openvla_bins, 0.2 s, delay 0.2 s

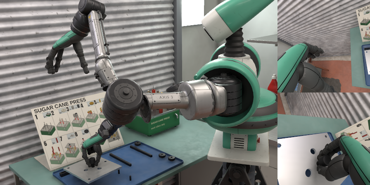R -197 299 1436, 3 96 27, -99 -1 14, 8, tips 14 31 124, 24 56 126, 6 52 124, -10 42 56, -22 42 51. L -225 -75 1114, 4 96 27, 94 5 -33, 96, tips 15 12 123, 21 -106 124, 4 -106 125, -13 -107 122, -28 -104 102. Base. Camera 739, -4 -96 -26

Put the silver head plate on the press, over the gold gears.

145 104 154 129 149 133 0 128 128 128 128 128 128 128 128 128 128 128 128 128 128 128 128 128 128 128 128 128 255 128 128 128 128 128 128 128 128 128 128 128 128 128 128 128 128 128 128
